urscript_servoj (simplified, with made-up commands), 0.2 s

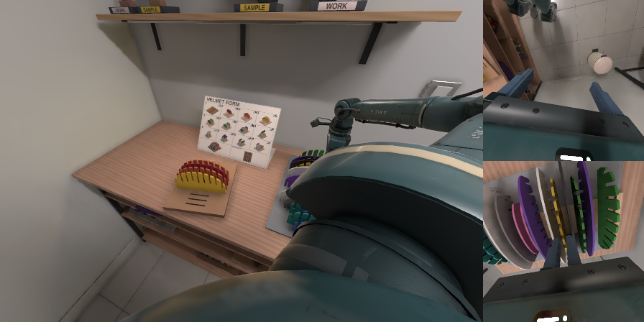R joints 66 111 -88 88 -80 71 -47, 211 -663 157, -1 0 -100, 37 -93 0, 13. L joints 169 73 -126 119 -51 115 -131, 271 330 458, 1 0 -100, 0 100 0, 110. Torso joints 469. Base. Head -45 41. Camera 89 -60 585, 54 -54 -65, -71 -71 0
right: servoj([1.1464, 1.9439, -1.5272, 1.5330, -1.4001, 1.2335, -0.8149])
right: rq_move(225)
left: servoj([2.9521, 1.2675, -2.1931, 2.0854, -0.8890, 2.0045, -2.2936])
left: rq_move(0)
set_torso([0.469])
set_base([0.000, 0.000, 0.0000])
set_head([-0.7842, 0.7072])

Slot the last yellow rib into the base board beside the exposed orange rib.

right: servoj([1.1438, 1.9390, -1.5440, 1.5299, -1.3937, 1.2129, -0.8137])
set_base([0.000, 0.000, 0.0003])
